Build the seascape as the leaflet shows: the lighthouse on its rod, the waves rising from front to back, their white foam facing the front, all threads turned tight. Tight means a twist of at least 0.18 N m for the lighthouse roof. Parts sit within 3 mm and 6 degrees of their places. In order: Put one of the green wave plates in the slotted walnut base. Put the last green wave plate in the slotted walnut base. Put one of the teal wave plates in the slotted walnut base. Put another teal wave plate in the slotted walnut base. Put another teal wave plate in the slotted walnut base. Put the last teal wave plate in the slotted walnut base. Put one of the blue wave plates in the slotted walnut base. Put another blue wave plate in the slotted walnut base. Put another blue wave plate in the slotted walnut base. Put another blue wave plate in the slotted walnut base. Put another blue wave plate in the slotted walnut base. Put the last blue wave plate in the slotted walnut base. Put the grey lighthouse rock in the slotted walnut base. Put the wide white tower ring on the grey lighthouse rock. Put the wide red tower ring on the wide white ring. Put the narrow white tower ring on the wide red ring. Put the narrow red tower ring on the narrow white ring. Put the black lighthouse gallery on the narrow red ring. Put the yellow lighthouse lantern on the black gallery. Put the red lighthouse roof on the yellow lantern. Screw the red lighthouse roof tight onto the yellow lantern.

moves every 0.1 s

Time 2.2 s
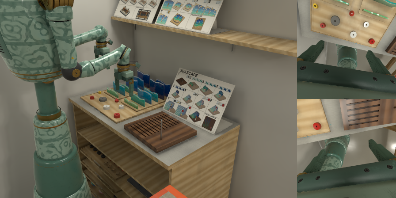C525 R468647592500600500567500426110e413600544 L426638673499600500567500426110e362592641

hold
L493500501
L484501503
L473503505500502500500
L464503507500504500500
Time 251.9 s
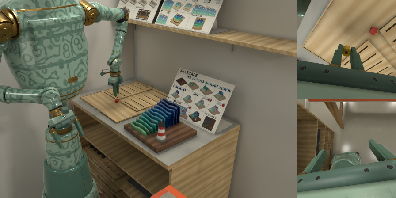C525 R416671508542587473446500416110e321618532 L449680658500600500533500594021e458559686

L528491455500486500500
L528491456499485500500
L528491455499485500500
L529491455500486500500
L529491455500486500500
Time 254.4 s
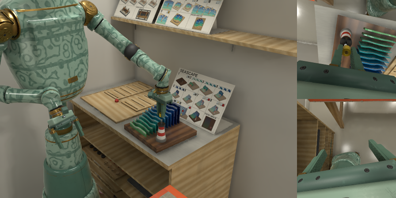C525 R416671508542587473446500416110e321618532 L516664555500600501439499579021e478598615

hold
hold
hold
L501502500
L501505500
L500505500
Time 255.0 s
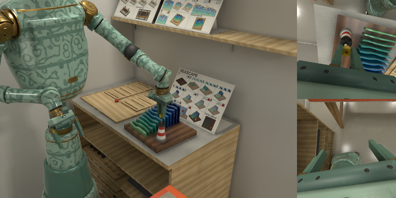C525 R416671508542587473446500416110e321618531 L516665556500600501439499579021e478598615

L500505500
L500505500
L500505500
L499505500
L499505500
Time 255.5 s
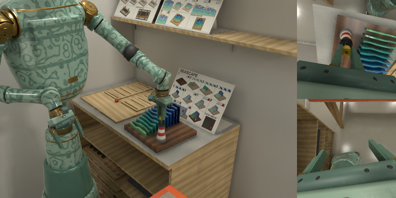C525 R416671508542587473446500416110e321618531 L516668556500600500439499579021e477599614

L500505500
L500506500
L499506500
L499505500
L500505501
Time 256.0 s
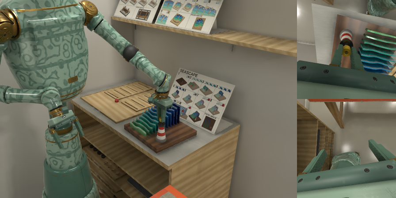C525 R416671508542587473446500416110e321618531 L516671555500600500439500579021e476599613

L500507501
L500509501500500500500
L500500500
hold
hold
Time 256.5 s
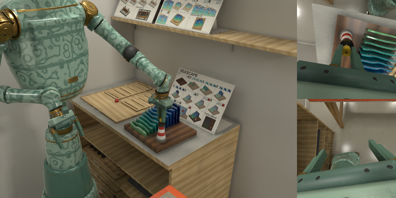C525 R416671508542587473446500416110e321618531 L517671555500600500439500579021e476599613

hold
hold
hold
hold
L500498501
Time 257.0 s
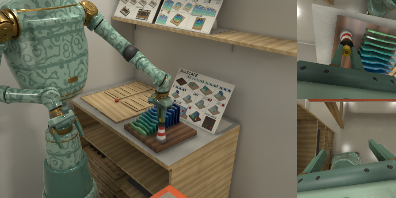C525 R416671508542587473446500416110e321618531 L516671555500600500439500579021e476599613

L500497501
hold
L500500500
L500503500
L500504500
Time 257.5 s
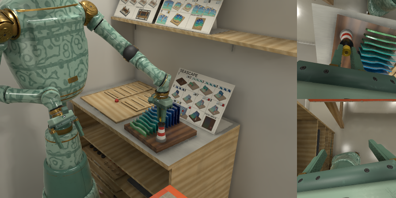C525 R416671508542587473446500416110e321618531 L516671555500600500439500579021e476599613

L500505500
L500505500
L500505501
L500505501
L500505500
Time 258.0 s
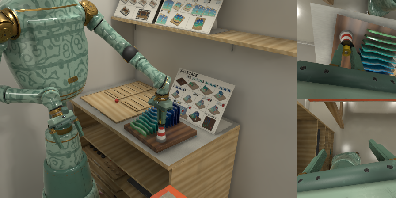C525 R416671508542587473446500416110e321618531 L516673555500600500439500579021e476600612

L500504500
L500502500
hold
hold
L500500501500500500520
hold
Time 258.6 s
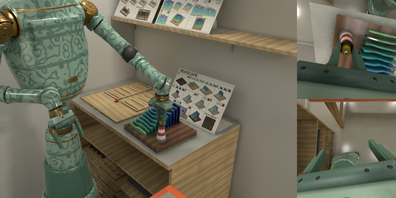C525 R416671508542587473446500416110e321618531 L517675556500600500439500579040e475600611

hold
hold
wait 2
L499488500
L499478501
L496475506
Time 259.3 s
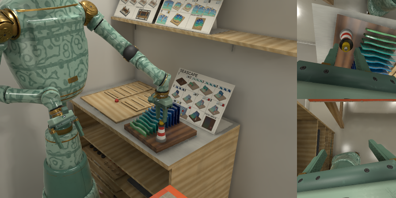C525 R416671508542587473446500416110e321618531 L516669556500600500439500579041e476599614

L492479512
L486483522500498501500
L481486531500495501500
L476489539500492501500
L473492545500490500500
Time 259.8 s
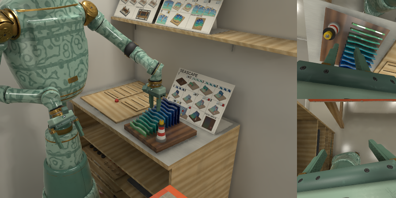C525 R416671508542587473446500416110e321618531 L507660571501600500433501574041e476599632

L472495548500490501500
L472499548500489501500
L474505548500488501500
L476511548500488501500
L476514548501488501500
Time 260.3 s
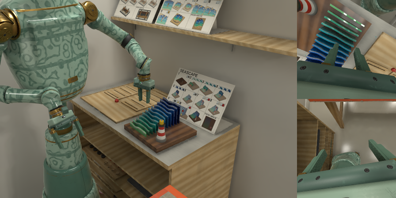C525 R416671508542587473446500416110e321618531 L493662596501600500419501558041e469592659

L477515547501487501500
L476516547500487501500
L476515547500487500500
L476514547500487500500
L476513547500487501500
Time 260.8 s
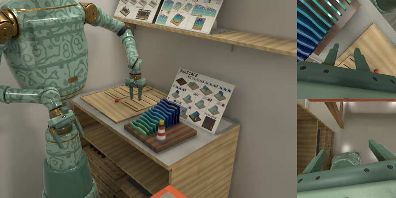C525 R416671508542587473446500416110e321618531 L482670618501600500408501539041e461579678

L475513547500487501500
L475513546500487500500
L475513546500488500500
L475513547500488500500
L475513547500488500500
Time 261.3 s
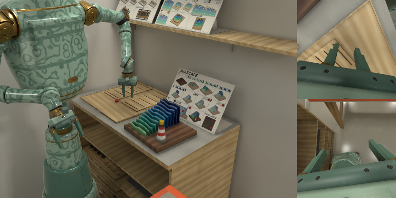C525 R416671508542587473446500416110e321618531 L468677643501600500401501517041e459563685

L475513546500488501500
L475513546500488500500
L475514546500488500500
L475514546500489500500
L475515545501490500500
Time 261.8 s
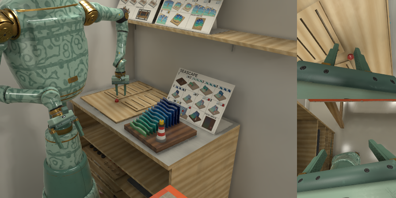C525 R416671508542587473446500416110e321618531 L453685670500600500400500493041e457559687

L477515542501491500500
L479515537500493500500
L484514529500496500500
L489513521500498500500
L495508511
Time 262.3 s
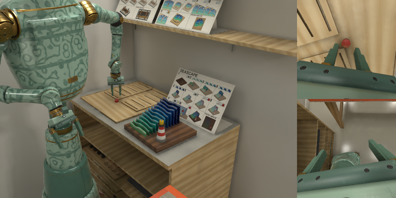C525 R416671508542587473446500416110e321618531 L444692686500600499401500484041e449565690

hold
L500499499501500500500
L500499499
hold
L500501500
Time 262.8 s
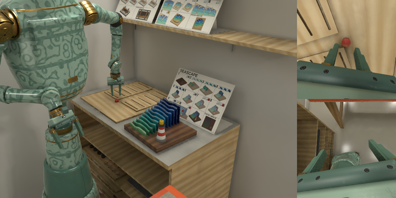C525 R416671508542587473446500416110e321618531 L444693686500600500401500484041e448566690

L501508500
L501515500
L501518499
L501517499
L501515500
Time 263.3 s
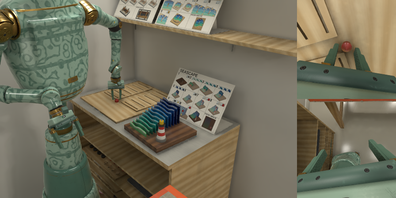C525 R416671508542587473446500416110e321618531 L445701686500600500401500484041e446573689

L500512500
L499509499
L500507500
hold
hold
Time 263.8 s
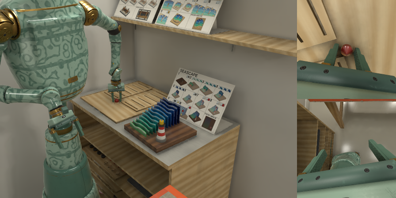C525 R416671508542587473446500416110e321618531 L445705686500600500401500484041e445577687

hold
L500500500500500500460
hold
hold
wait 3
L499495500
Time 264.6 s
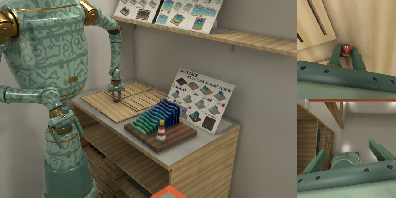C525 R416671508542587473446500416110e321618531 L445704686500600500401500484027e446577687

L500489499
L503483494
L507480487500499500500
L513477478500496500500
L518477470499492500500
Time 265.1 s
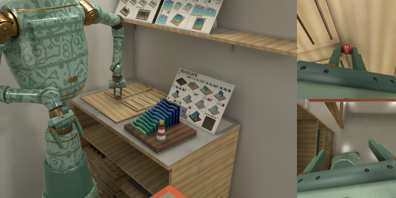C525 R416671508542587473446500416110e321618531 L449694679500600500402500480027e451569688

L521477463499488500500
L523477458500486500500
L524477457500486500500
L525478456500485500500
L525480456499484500500
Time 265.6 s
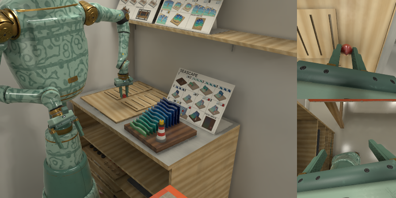C525 R416671508542587473446500416110e321618531 L462683657500600501411501455027e459562686

L525480456499483500500
L525481457499483500500
L524483458500483501500
L524487456500483501500
L524490453500482500500
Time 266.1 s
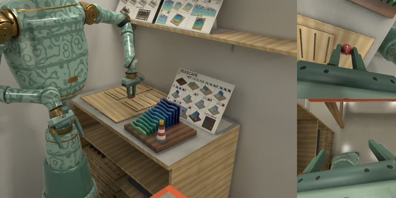C525 R416671508542587473446500416110e321618532 L474675636500600500427500432027e461566683

L525491452500481500500e499536487
L525491452500481500500
L524491453500482499500
L525491452500482499500
L525491452500482500500
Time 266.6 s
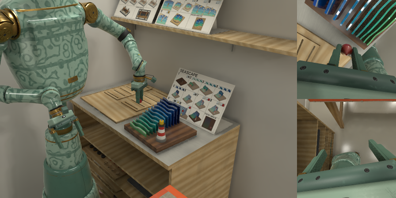C525 R416671508542587473446500416110e321618531 L489670608500600500458500409027e463585672

L524491452500482500500
L524491452500482499500
L524491452500483499500
L524491452500484499500
L524492452500484500500
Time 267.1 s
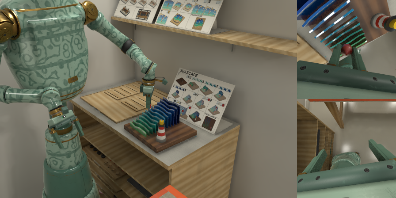C525 R416671508542587473446500416110e321618531 L502665583500600500488500401027e470598649

L525492452499485500500
L525493453499486499500
L522495456500488499500
L520497461500490499500
L516500469500493499500
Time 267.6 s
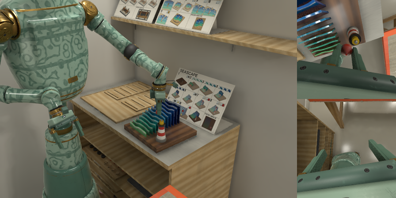C525 R416671508542587473446500416110e321618532 L514663560500600500511501401027e476600623

L512504478
L506504488499499499500
hold
hold
hold
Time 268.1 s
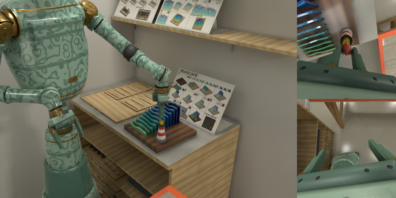C525 R416671508542587473446500416110e321618531 L516664555500600500513500401027e477599615

hold
hold
L500501501
L501503501
L501504501
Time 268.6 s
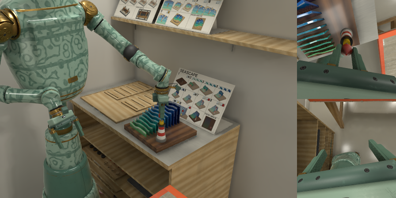C525 R416671508542587473446500416110e321618531 L517665556500600500513500401027e477599615

L501504500500500501500
L501504500
L501504500
L500504500
L499505500
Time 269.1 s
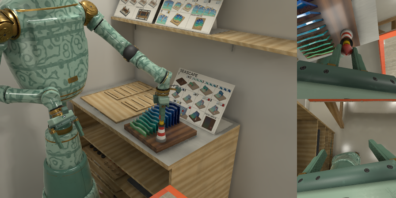C525 R416671508542587473446500416110e321618531 L517667556499600500513500401027e476599614

L499505500
L500505500
L500504500
L500504501
L500503501
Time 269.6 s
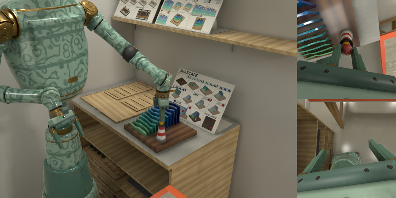C525 R416671508542587473446500416110e321618531 L517670556499600500513500401027e476600613

L500499500
L500499501
hold
hold
hold
hold
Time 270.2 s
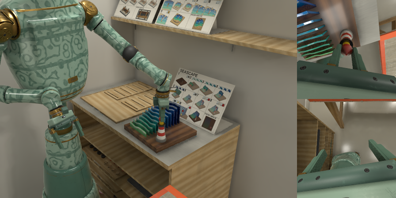C525 R416671508542587473446500416110e321618531 L517670556499600500513500401027e476600613

L500500501500521500500
L500501501500542499500
L500501501500551499500
L500501502500552500500
L500501502501553500500
